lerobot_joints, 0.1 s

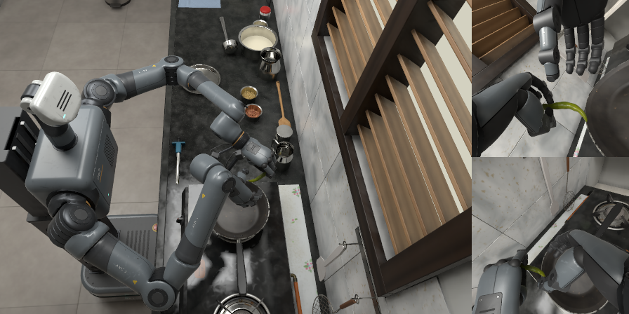R joints 52 43 -21 110 -134 104 -50, 579 -69 298, 41 62 -66, 43 -78 -47, 58, tips 17 10 124, 27 84 125, 6 84 125, -16 84 121. L joints 63 52 -49 99 -130 40 -159, 646 -17 260, 49 -20 -85, -62 60 -50, 0, tips 16 -34 107, 24 -53 108, 6 -45 63, -14 -43 56. Torso joints 654. Camera 456 -570 1276, 7 52 -85, 100 -6 5
{"right_j1.pos": 52.3, "right_j2.pos": 42.9, "right_j3.pos": -21.5, "right_j4.pos": 110.5, "right_j5.pos": -134.4, "right_j6.pos": 104.2, "right_j7.pos": -50.4, "right_grip.pos": 60, "right_thumb_x.pos": 17.0, "right_thumb_y.pos": 9.7, "right_thumb_z.pos": 123.7, "right_index_x.pos": 27.0, "right_index_y.pos": 84.2, "right_index_z.pos": 124.7, "right_middle_x.pos": 5.6, "right_middle_y.pos": 84.2, "right_middle_z.pos": 124.7, "right_ring_x.pos": -15.9, "right_ring_y.pos": 84.2, "right_ring_z.pos": 121.2, "left_j1.pos": 62.7, "left_j2.pos": 52.0, "left_j3.pos": -48.8, "left_j4.pos": 98.8, "left_j5.pos": -129.6, "left_j6.pos": 40.1, "left_j7.pos": -158.5, "left_grip.pos": 0, "left_thumb_x.pos": 15.7, "left_thumb_y.pos": -34.2, "left_thumb_z.pos": 106.7, "left_index_x.pos": 24.5, "left_index_y.pos": -52.8, "left_index_z.pos": 108.5, "left_middle_x.pos": 5.6, "left_middle_y.pos": -45.0, "left_middle_z.pos": 63.4, "left_ring_x.pos": -13.6, "left_ring_y.pos": -42.9, "left_ring_z.pos": 56.1, "t1.pos": 654.0}

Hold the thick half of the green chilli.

{"right_j1.pos": 52.2, "right_j2.pos": 43.0, "right_j3.pos": -22.3, "right_j4.pos": 110.5, "right_j5.pos": -134.7, "right_j6.pos": 103.2, "right_j7.pos": -49.5, "right_grip.pos": 47, "right_thumb_x.pos": 17.0, "right_thumb_y.pos": 17.7, "right_thumb_z.pos": 123.7, "right_index_x.pos": 26.0, "right_index_y.pos": 75.7, "right_index_z.pos": 124.7, "right_middle_x.pos": 5.6, "right_middle_y.pos": 75.6, "right_middle_z.pos": 124.7, "right_ring_x.pos": -15.4, "right_ring_y.pos": 76.2, "right_ring_z.pos": 121.2, "left_j1.pos": 62.8, "left_j2.pos": 52.1, "left_j3.pos": -48.8, "left_j4.pos": 98.8, "left_j5.pos": -129.3, "left_j6.pos": 40.2, "left_j7.pos": -158.7, "left_grip.pos": 0, "left_thumb_x.pos": 21.3, "left_thumb_y.pos": -49.3, "left_thumb_z.pos": 98.7, "left_index_x.pos": 23.5, "left_index_y.pos": -39.5, "left_index_z.pos": 99.8, "left_middle_x.pos": 5.6, "left_middle_y.pos": -44.5, "left_middle_z.pos": 63.7, "left_ring_x.pos": -13.4, "left_ring_y.pos": -42.5, "left_ring_z.pos": 56.5, "t1.pos": 653.2}
